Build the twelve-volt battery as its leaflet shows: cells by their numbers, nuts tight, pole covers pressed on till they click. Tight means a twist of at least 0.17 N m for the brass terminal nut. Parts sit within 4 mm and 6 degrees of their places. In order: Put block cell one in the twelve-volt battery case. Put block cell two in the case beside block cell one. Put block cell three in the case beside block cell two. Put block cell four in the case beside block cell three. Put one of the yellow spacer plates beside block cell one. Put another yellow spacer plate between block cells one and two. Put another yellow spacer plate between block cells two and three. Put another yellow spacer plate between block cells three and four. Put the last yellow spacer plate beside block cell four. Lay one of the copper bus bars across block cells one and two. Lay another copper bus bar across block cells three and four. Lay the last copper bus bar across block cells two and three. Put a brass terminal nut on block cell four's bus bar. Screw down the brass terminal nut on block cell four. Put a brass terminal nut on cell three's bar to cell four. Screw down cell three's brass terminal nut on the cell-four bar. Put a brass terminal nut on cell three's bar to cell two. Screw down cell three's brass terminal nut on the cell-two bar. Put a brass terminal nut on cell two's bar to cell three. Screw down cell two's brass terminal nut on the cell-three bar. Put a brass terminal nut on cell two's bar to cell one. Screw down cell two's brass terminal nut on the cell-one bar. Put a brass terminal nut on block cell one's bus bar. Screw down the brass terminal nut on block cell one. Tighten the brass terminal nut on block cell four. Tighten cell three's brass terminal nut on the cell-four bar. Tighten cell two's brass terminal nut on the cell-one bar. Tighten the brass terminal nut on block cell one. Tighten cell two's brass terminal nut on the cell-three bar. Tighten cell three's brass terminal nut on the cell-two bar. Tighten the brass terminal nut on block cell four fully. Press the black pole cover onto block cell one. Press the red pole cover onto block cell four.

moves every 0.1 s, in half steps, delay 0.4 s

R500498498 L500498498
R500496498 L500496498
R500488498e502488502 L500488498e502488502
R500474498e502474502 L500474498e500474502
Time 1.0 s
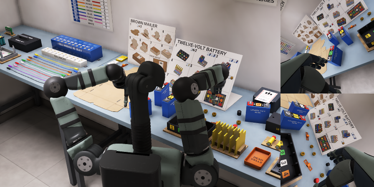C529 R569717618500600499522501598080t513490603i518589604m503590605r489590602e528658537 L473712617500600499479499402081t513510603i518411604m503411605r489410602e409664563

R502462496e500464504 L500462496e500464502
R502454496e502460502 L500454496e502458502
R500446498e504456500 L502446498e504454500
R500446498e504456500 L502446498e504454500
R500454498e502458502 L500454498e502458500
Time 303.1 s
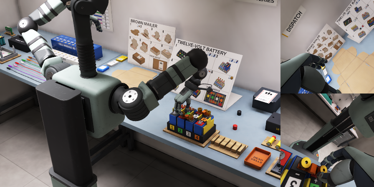C529 R534737622499600499408499462014t512526604i520551605m505554606r491536547e546655583 L429668713500600499438499422081t513510603i518411604m503411605r489410602e360640667

R500496498502496500500t500502500i499499500m500498500
R500496498502494500500t499500500i499500500m500501500
R500496498500488500500t499499500i499501500
R500496498500478500500m500501500
R498498500500444500500t500499500i500501500m500501500
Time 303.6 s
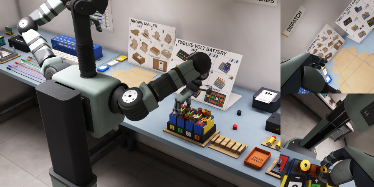C529 R534737623499600499407499463014t513526605i520552605m505554606r491536547e546655582 L429668714500600499438499422081t513510603i518411604m503411605r489410602e360640667

R498500500500406500500t500497500i500502500m500503500
R498498500500388498500t500495499i500504499m500504499
R498498500500384498500i500504499
R498498496500384500500t500498500
R499500494500384500500m499500500r500499504
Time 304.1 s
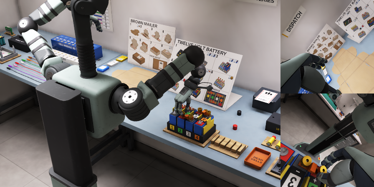C529 R535736623499600500423499436018t513524605i520554606m505556606r491536547e540652590 L429668714500600499438499422081t513510603i518411604m503411605r489410602e360640667

R501500494500384500500m500499500e423456513
R500500498500384500500r500499504
R500500498500386500500i500500501r500499504
R498500498500386500500r500499504
R500498498500386500500
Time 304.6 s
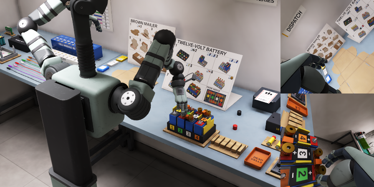C529 R534736623500600499530499405026t512520605i520558605m505559605r491536550e510638607 L428668714500600499438499422081t513510603i518411604m503411605r489410602e360640667

R500498498502386500500r500499502
R500500498502386500500
R500500498500388500500e546476450
R500498498500400500500
R502498498502414500500
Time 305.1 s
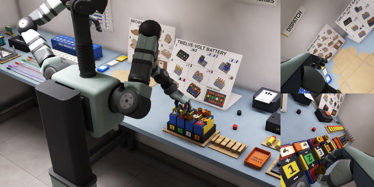C529 R534736622500600499598500481026t512520605i520558606m505559605r491534555e500627601 L428668714500600499438499422081t513510603i518411604m503411605r489410602e360640667

R502498498502420500500
R500500496500424500500
R500498496500426498500
R502498496500426498500
R502500498500420500500
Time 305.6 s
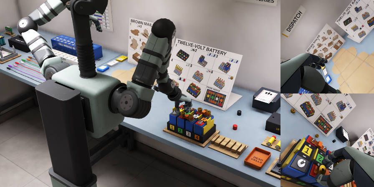C529 R534736623499600500577501564026t512520605i520558606m505559605r491534555e519623583 L429668714500600499438499422081t513510603i518411604m503411605r489410602e360640667

R500500498500412500500
R500498498502404498500e540544436
R500498498502396498500
R500500498500388500500
R500500498498384500500
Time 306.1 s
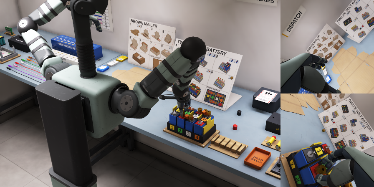C529 R533736623498600500515500599025t512520605i520558606m505559605r491534555e539633554 L429668714500600499438499422081t513510603i518411604m503411605r489410602e360640667

R500500498500382498500
R498498498500384500500
R498498496500386500500
R498498496500384500500
R498500496498384500500
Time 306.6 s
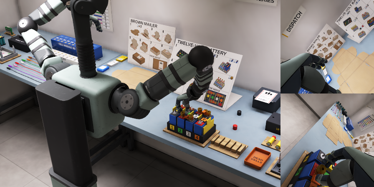C529 R534736623499600500423499564025t512520605i520558606m505559605r491534555e543638560 L429668714500600499438499422081t513510603i518411604m503411605r489410602e360640668

R498500498498384500500
R498498498500384500500
R498498498500386500500
R498498498500400500500e380514595
R498498498500442500500
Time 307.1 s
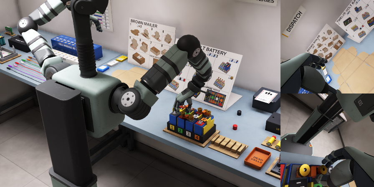C529 R534736622499600499404499473025t512520605i520558606m505559605r491534555e535638584 L429668714500600499438499422081t513510603i518411604m503411605r489410602e360640668

hold
hold
hold
hold
R498500498
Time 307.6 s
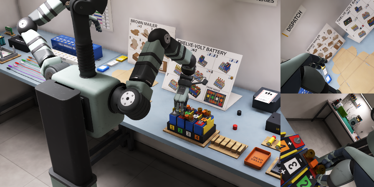C529 R534736623499600499452499412025t512520605i520558606m505559605r491534555e509640609 L428668714500600499438499422081t513510603i518411604m503411605r489410602e360640667

R496500498
hold
R500500498
hold
hold
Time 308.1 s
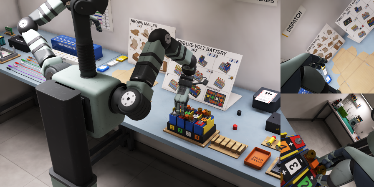C529 R534736623499600499451499413025t512520605i520558606m505559605r491534555e509640609 L428668714500600499438499422081t513510603i518411604m503411605r489410602e360640667

R500500496500504500500t500502500i500498500
R500500496500510500500t500505500i500494500m500496500
R502500496500526500500t500506500i500494500m500495500
R502500498502546500500t500505500m500495500
R502500496502576500500t500501499m500499500
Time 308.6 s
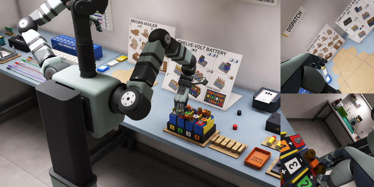C529 R534736623499600499450499413025t512520605i520558606m505559605r491534555e510640609 L428668714500600499438499422081t513510603i518411604m503411605r489410602e360640667

R500500496500600500500t502510497i499493498m500497499r500500499
R500500496500610500500t503517494i499489496m499494497r500500497
R500498496500612500500t502511497i499494498m500497498
R498498496502614500500t503512497i499493498m500496499
R498498496502614502500t504513496i498493497m500495498r500500498e546492389
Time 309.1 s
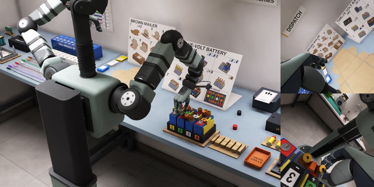C529 R534737623499600499412499452016t512524604i520553606m505554605r491534555e527639596 L429668714500600499438499422081t513510603i518411604m503411605r489410602e360640667

R498498496500612502500t505515496i498492497r500500498
R498498498500614500500t505514495r500500498
R498498498500614500500t505516494i499491497m500494497r500500498
R498498500500612500500t505518494i499490497m500493497r500501498
R498498500500614500500t505520493i498489496m499491496r500501498
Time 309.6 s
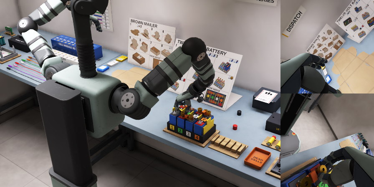C529 R534737622499600500415499552014t511526604i520552605m505554605r491534551e541636567 L429668714500600499438499422081t513510603i518411604m503411605r489410602e359640667

R498498500502610500500t504521492i498488496m499490496r500501498
R500498500502598500500t504520492i498489496
R500498500500586498500t504519493r500501499
R500498502500580498500
R500498500502576500500t503517494m500491496r500501499
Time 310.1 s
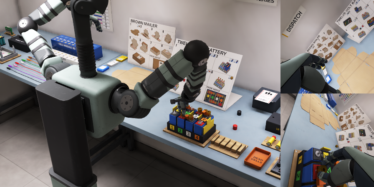C529 R533737622498600500503500600013t512527604i520552605m505554605r491535548e538631557 L429668714500600499438499422081t513510603i518411604m503411605r489410602e360640668

R500498500502572500500t502517494i498490497m500492497
R500498500500572502500t502515495i498491497m500493497
R502498500500580502500
R502498498502588500500t502514495i498492497m500494497
R502498498502596500500e448522551
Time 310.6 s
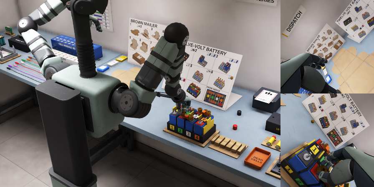C529 R533737623500600500569500572013t513527604i520551605m505554604r491536547e518622583 L428668714500600499438499422081t513510603i518411604m503411605r489410602e360640668

R502498498502606500500t502513496m500494498e483526538
R504498498502612500500t503515495m500493497e517534531
R504498496500614500500t503516495i499490497m500492497
R502498496500614500500t503517494
R502498496500616500500i498491497
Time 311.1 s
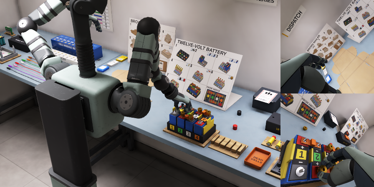C529 R534737623500600500600500497013t512527604i520552605m505554605r491536547e499626600 L428668714500600499438499422081t513510603i518411604m503411605r489410602e360640667

R500498496500614500500t503516494i498492497
R499498494500612502500t504515495m499493497
R499498494500614502500t504514495
R499498494500614502500i498493497
R498498496500612500500t503514495
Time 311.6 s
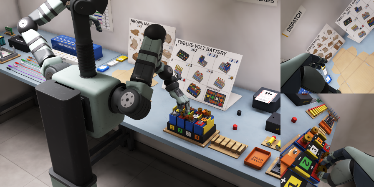C529 R534737623500600499556499417013t512527604i520551605m506554605r491536547e505634606 L428668714500600499438499422081t513510603i518411604m503411605r489410602e360640667

R498498496500612500500
R498498496500612502500t502516495i499490497m500492497
R497498494500612502500t501518493i499488496m500491496
R500496496500592500500t501519493i498488496
R500496496500550500500t501520493
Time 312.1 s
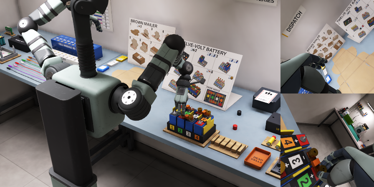C529 R534737623500600499446499416013t514527604i519552605m505554604r491536547e529647601 L429668714500600499438499422081t513510603i518411604m503411605r489410602e360640667

Rt503518493
hold
Rt504517494i499490497
Rt503516495m500492497
Rt502513496i499492498m500494498
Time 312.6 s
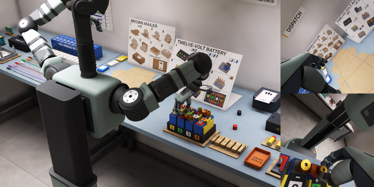C529 R534737623499600499407499464013t512527604i519551605m505554605r491536547e546656582 L429668714500600499438500422081t513510603i518411604m503411605r489410602e359640667

R498496498500498500500t500505499i499497499m500497499
R498494498500494500500t500500499i499500500m499500500
R498494498502488500500t500500499i499501500m500501500
R500496498502476500500t500500499
R500500498500442498500t500499500i500501499m500501499
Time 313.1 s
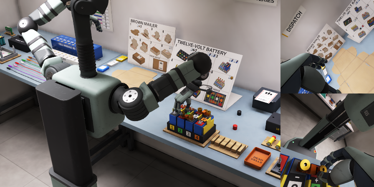C529 R534737623499600499407499464013t513526604i520551606m506554605r491536547e546656582 L429668714500600499438499422081t513510603i518411604m503411605r489410602e360640667

R498500500500408498500t500498500i500502499m500503499
R496498500500390498500t500496500i500504499m500504499
R498498500500386500500m500504500
R500498496500384500500t500498500m500501501
R499500494500384500500i500502500r500499503
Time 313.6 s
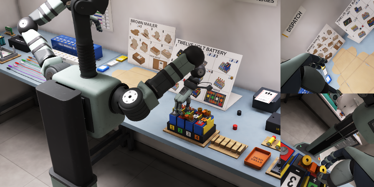C529 R534736623499600500424499436018t513524604i520554606m505556604r491536547e540652590 L429668714500600499438500422081t513510603i518411604m503411605r489410602e360640667

R501500494500384498500r500499504
R500500496500386498500t500499501r500500505
R498498498500386500500r500499505
R498500500500386500500r500499504
R500500498500386500500r500499503
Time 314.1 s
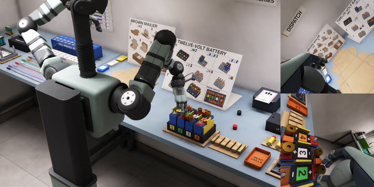C529 R534736623500600499530499405025t513521604i520558605m505559605r491535549e511638607 L428668714500600499438499422081t513510603i518411604m503411605r489410602e360640667

R500500498500384500500r500499502
R500498498500386500500
R500498498502386500500
R500498498502398500500
R502500498502414500500
